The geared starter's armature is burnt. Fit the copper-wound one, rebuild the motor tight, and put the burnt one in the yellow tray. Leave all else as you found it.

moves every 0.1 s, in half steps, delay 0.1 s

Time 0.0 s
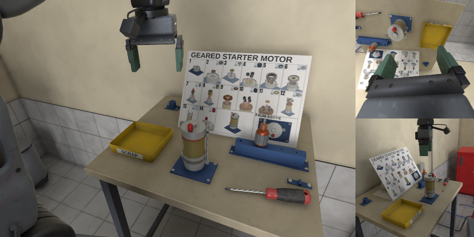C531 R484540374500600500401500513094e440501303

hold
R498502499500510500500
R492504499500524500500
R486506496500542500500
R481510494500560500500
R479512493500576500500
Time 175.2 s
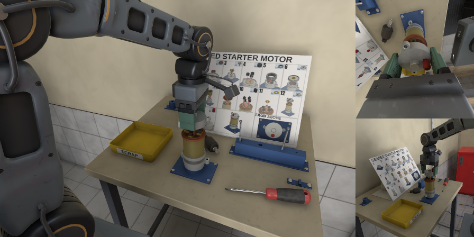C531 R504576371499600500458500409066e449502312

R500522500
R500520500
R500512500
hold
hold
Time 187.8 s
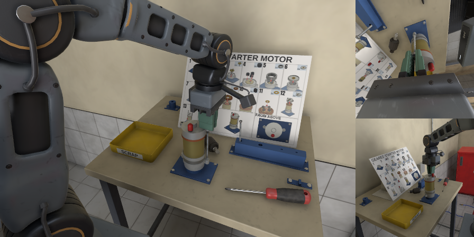C531 R513579369499600500431499427008e454503315

R500502500498618499500
R500502500498618499500
R500502500498620499500
R500502500498620499500
R500502500500618500500
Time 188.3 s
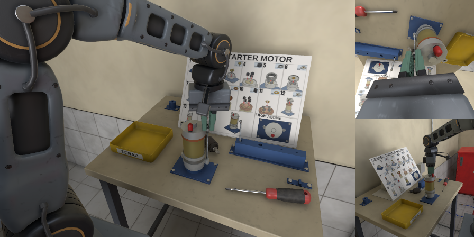C531 R513579369499600500404499527008e454503315

R500502500500618500500
R500502500500620500500
R500502500500620500500
R500502500498618499500
R500502500498618499500
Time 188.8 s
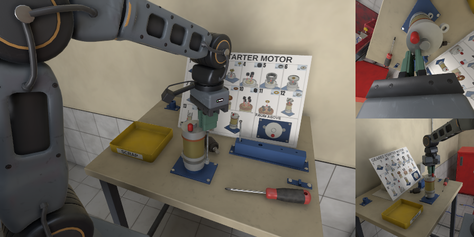C531 R513579369499600500479499598008e454503315

R500502500500620500500
R500502500500620500500
R500502500500618500500
R500502500500618500500
R502502501500620500500
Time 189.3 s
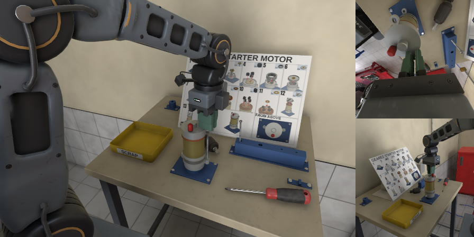C531 R513579369499600500577500564008e454503315

R502502501500620500500
R502502501498620499500
R500502500498618499500
R500500500500610500500
R500498500500570500500
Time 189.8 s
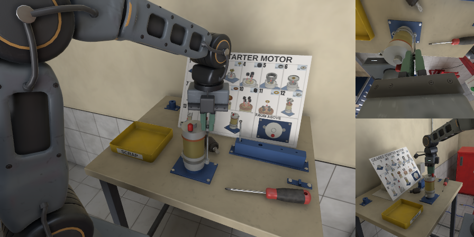C531 R513579369499600500592501462008e454503315

R500494500500528500500
hold
hold
hold
R500494500500498500510
R500494500500498500509
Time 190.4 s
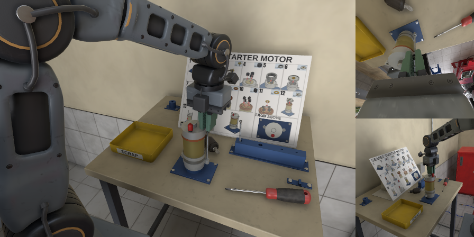C531 R513579369499600500582501443008e454503315

hold
hold
R500500500
hold
R500502500500474500500
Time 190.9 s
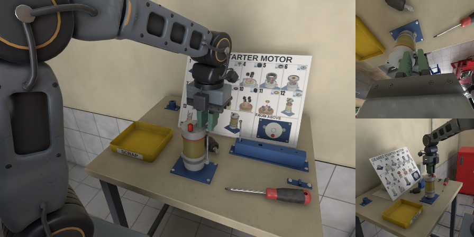C531 R513578369499600500582501443017e454503315

R500502500500426500500
R500500500500392500500
R500500500500382500500
R500500500500380500500
R500500500500378500500
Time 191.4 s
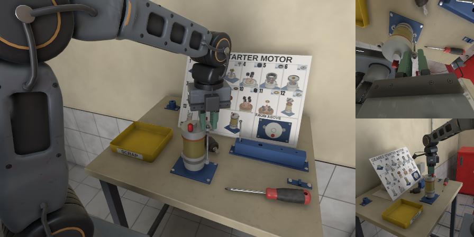C531 R513578369500600500596500530017e453503315

R500500500502378501500
R500500500501380503500
R500500500500380500500
R500502500500378500500
R498500499500378500500
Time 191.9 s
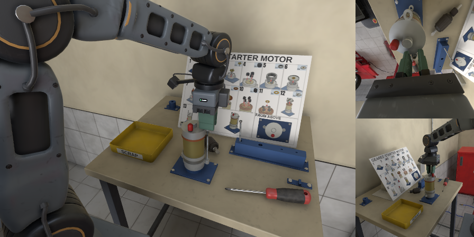C531 R513578369500600500514500599017e453503315

R500500500500380500500
R500500500500380500500
R500500500500378500500
R500500500500378500500
R500500500500380500500
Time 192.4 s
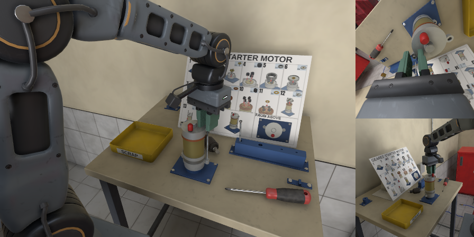C531 R513578369500600500417500556017e453503315

R500500500500380500500
R500500500500380500500
R500500500500378500500
R500502500500378500500
R500502500500380500500
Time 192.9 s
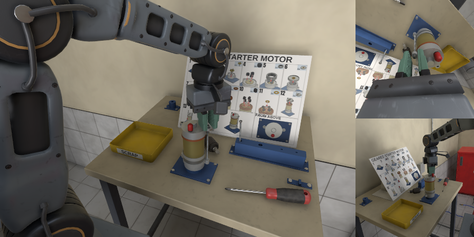C531 R513579369500600500414500450017e453503315

R500500500500380500500
R500500500500378500500
R500500500500378500500
R500500500500380500500
R500500500500380500500
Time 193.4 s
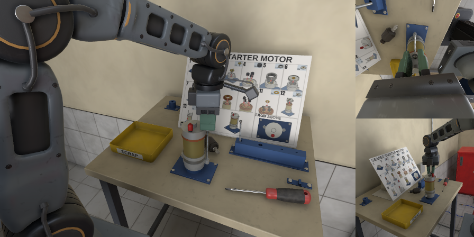C531 R513579369500600500508500400017e453503315

R500500500500406500500
R500500500500454500500
R500500500500488500500
hold
hold
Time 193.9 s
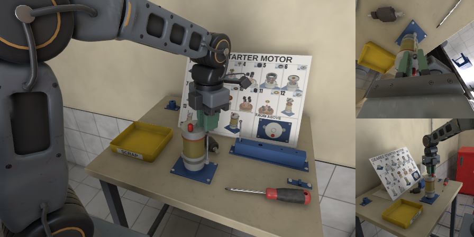C531 R513579369500600500549500413017e453503315

R500500500500500500483
hold
hold
hold
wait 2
R500500500500528500500
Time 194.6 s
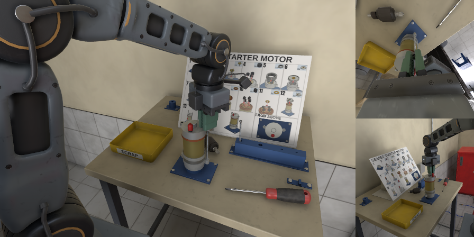C531 R513579369500600500549500413008e453503315

R500500500500574500500
R500500500500608500500
R500500500500620500500
R500500500500620500500
R500500500500620500500
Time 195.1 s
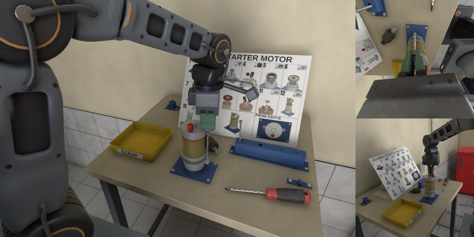C531 R513579369500600500460500408008e453503315

R500500500500620500500
R500500500500620500500
R500500500500622500500
R500500500500622500500
R500500500500622500500
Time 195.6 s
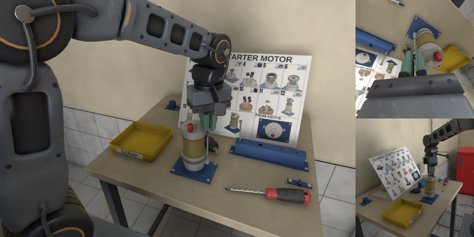C531 R513579369499600500400499496008e453503315

R500500500500620500500
R500500500498620499500
R500500500498622499500
R500500500500622500500
R500500500500620500500
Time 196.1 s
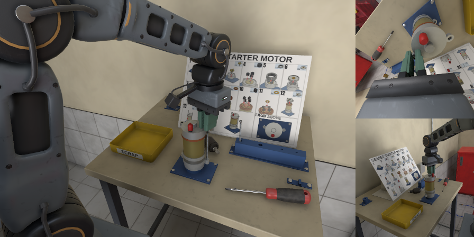C531 R513579369499600500453500588008e454503315

R500500500500620500500
R500500500500620500500
R500500500500620500500
R500500500500622500500
R500500500498622499500
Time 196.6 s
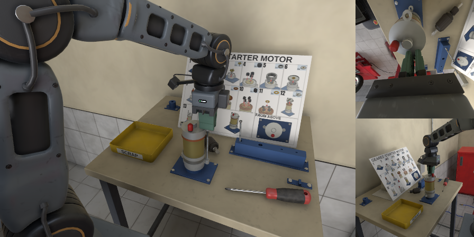C531 R513579369499600500559500581008e454503315

R500500500498620499500
R500500500500620500500
R500500500500620500500
R500500500500620500500
R500500500500622500500
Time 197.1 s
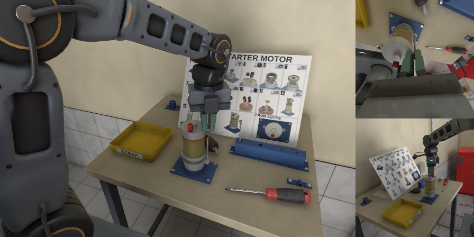C531 R513579369499600500598501483008e454503315

R500500500498596499500
R500500500498546499500
R500500500500512500500
hold
hold
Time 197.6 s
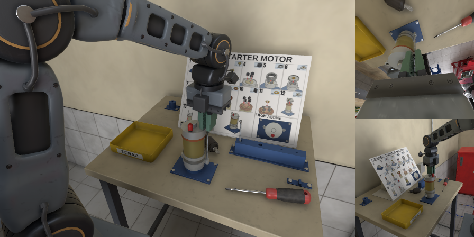C531 R513579369499600500582501442008e454503315

R500500500500500500510
hold
hold
hold
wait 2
R500500500500472500500
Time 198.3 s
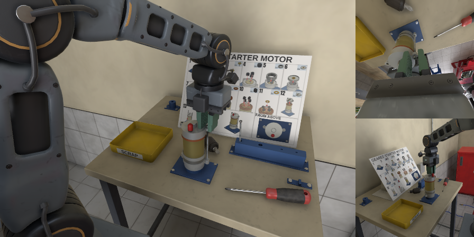C531 R513579369499600500582501442018e454503315

R500500500500424500500
R500500500500392500500
R500500500500382500500
R500500500502380501500
R500500500502378501500
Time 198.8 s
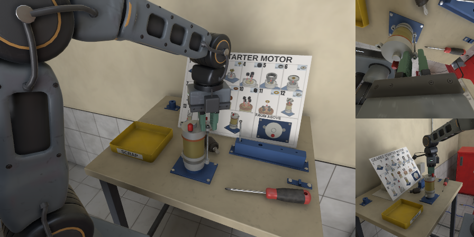C531 R513579369500600500595500530018e454503315

R500500500500378500500
R500500500500378500500
R500500500500380500500
R500498500500380500500
R500498500500380500500
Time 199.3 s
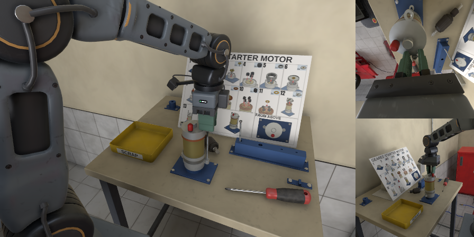C531 R513579369500600500515500599018e453503315

R500500500500378500500
R500500500500378500500
R500500500500380500500
R500500500500380500500
R500500500500380500500
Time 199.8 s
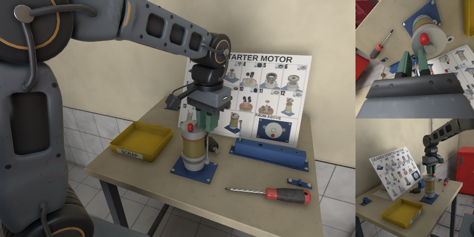C531 R513579369500600500417500556018e453503315

R500500500500380500500
R500500500500380500500
R500500500500378500500
R500500500500378500500
R500500500500380500500
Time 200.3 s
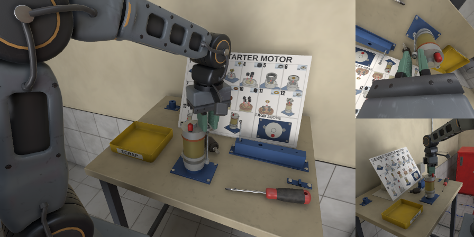C531 R513579369499600500414500449018e453503315

R500500500500380500500
R500500500500378500500
R500500500500378500500
R500500500500380500500
R500500500500380500500
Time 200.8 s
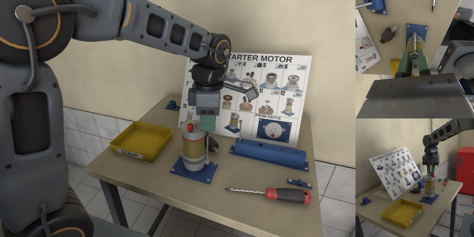C531 R513579369499600500508500400018e453503315

R500500500500406500500
R500500500500452500500
hold
hold
R500500500500502500482
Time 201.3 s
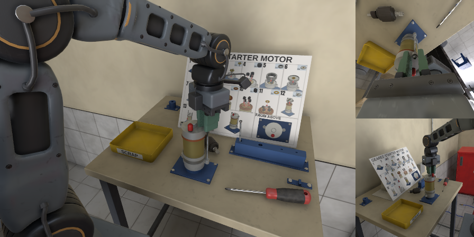C531 R513579369500600500549500413018e453503315

hold
hold
hold
hold
hold
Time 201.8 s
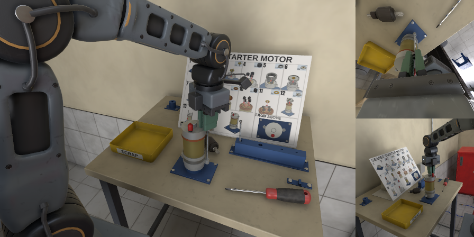C531 R513579369500600500549500413008e453503315

R500500500500508500500
R500500500500550500500
R500500500500594500500
R500500500500616500500
R500500500500620500500
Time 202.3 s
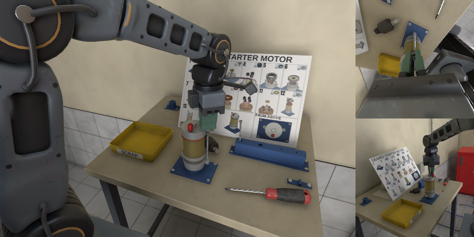C531 R513579369499600500493500400008e454503315

R500500500500622500500
R500500500500622500500
R500500500500620500500
R500500500498620499500
R500500500498622499500
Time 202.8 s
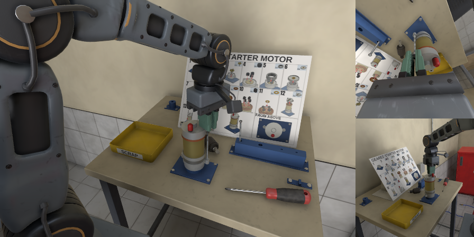C531 R513579369499600500407500463008e454503315

R500500500500620500500
R500500500500620500500
R500500500500622500500
R500500500500622500500
R500500500500620500500
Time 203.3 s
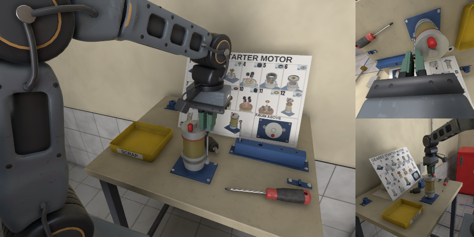C531 R513579369499600500426499568008e454503315

R500500500500620500500
R500500500500622500500
R500500500498622499500
R500500500498620499500
R500500500500620500500
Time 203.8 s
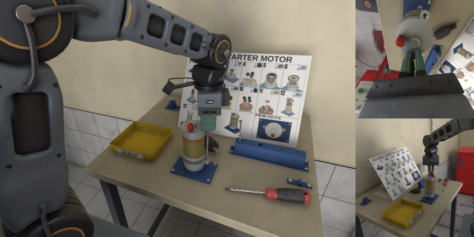C531 R513579369499600500529500596008e454503315

R500500500500620500500
R500500500500622500500
R499500502500622500500
R499500502500620500500
R499500502498620499500
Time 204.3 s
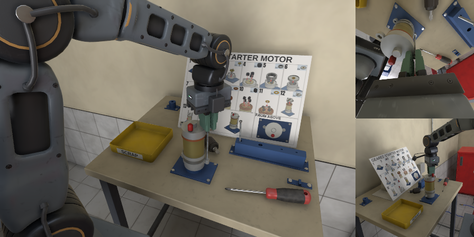C531 R513579369499600500599501516008e454503315

R499500502498622499500
R500500500500614500500
R500500500500570500500
R500500500500526500500
hold
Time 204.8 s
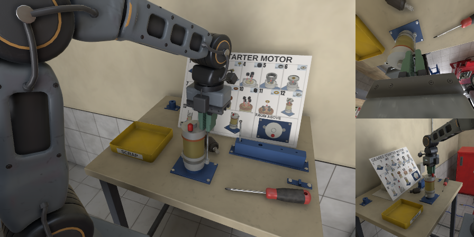C531 R513579369499600500582501443008e454503315

hold
R500500500500500500510
R500500500500500500509
hold
hold
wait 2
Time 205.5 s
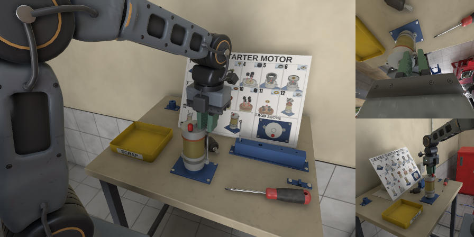C531 R513579369499600500582501443017e454503315

R500498500500492500500
R500498500500450500500
R500500500500404500500
R499500502500384500500
R500500500502380501500
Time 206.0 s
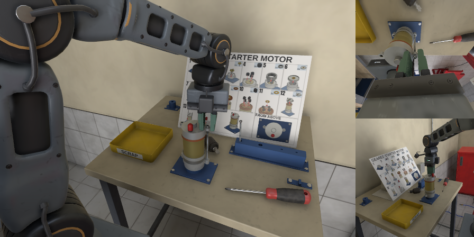C531 R513579369499600500600501497017e454503315

R500500500502378501500
R500500500500378500500
R500500500500380500500
R500500500500380500500
R500500500500378500500
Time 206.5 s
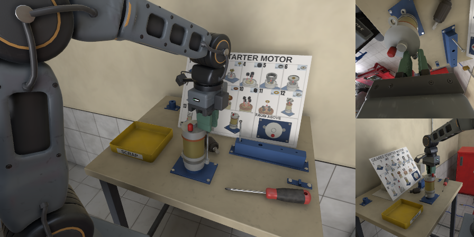C531 R513579369500600500546500589017e453503315

R500500500500378500500
R500500500500378500500
R500500500500380500500
R500500500499380502500
R500500500499380502500
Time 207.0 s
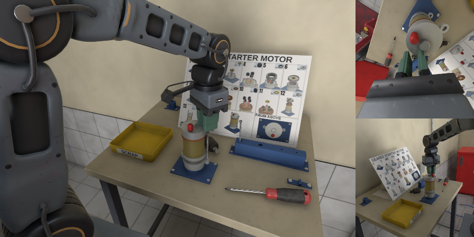C531 R513579369500600500440500580017e453503315

R500500500500380500500
R500500500500380500500
R500500500500378500500
R502500501500378500500
R500500500502380501500
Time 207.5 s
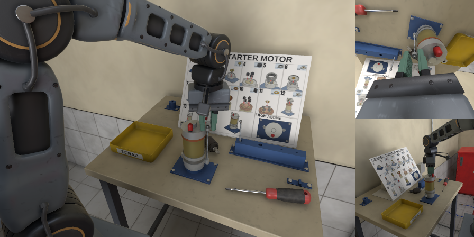C531 R513579369500600500402500481017e453503315

R500500500500380500500
R500500500500378500500
R500498500500378500500
R500500500500380500500
R500500500500380500500
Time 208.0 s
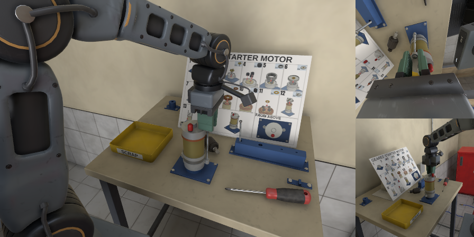C531 R513579369500600500474500403017e453503315

R500500500500378500500
R500500500500386500500
R500500500500430500500
R500500500500474500500
hold
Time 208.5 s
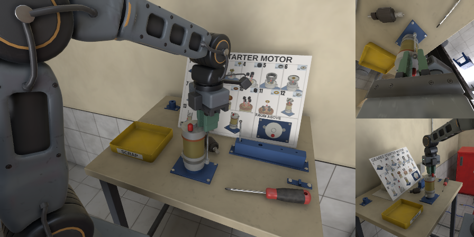C531 R513579369500600500549500413017e453503315

hold
R500500500500502500483
hold
hold
hold
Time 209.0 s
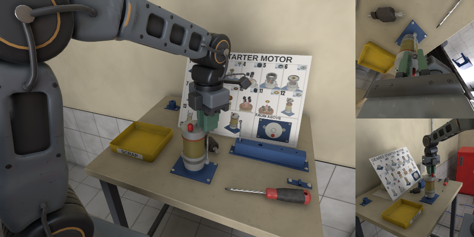C531 R513579369500600500548500412009e453503315

hold
hold
R500500500500508500500
R500500500500548500500
R500500500500594500500
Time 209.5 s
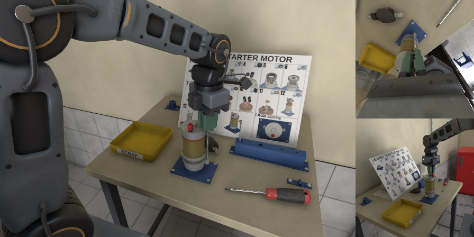C531 R513579369500600500535500406008e453503315

R500500500500616500500
R500500500500620500500
R500500500500620500500
R500500500500622500500
R500500500500622500500
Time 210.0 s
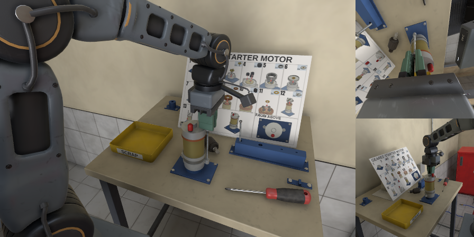C531 R513579369500600500432500426008e453503315

R500500500500620500500
R500500500500620500500
R500500500500622500500
R500500500500622500500
R500500500500622500500
